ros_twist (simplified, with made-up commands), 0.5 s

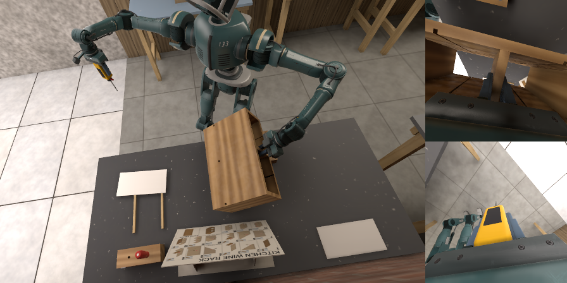R 379 -524 310, 1 0 -100, 0 -100 0, 42. L 440 371 185, 36 -53 -77, 83 56 0, 16. Base. Camera 885 449 1105, -40 -28 -87, -45 89 -8

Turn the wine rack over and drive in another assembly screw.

right_twist: {linear: {x: 0.000, y: 0.000, z: 0.000}, angular: {x: 0.00, y: 0.00, z: 0.00}}
right_gripper: {position: 0.032}
left_twist: {linear: {x: 0.013, y: -0.017, z: -0.087}, angular: {x: -0.22, y: -0.14, z: -0.01}}
left_gripper: {position: 0.000}
cmd_vel: {linear: {x: 0.000, y: 0.000}, angular: {z: 0.000}}
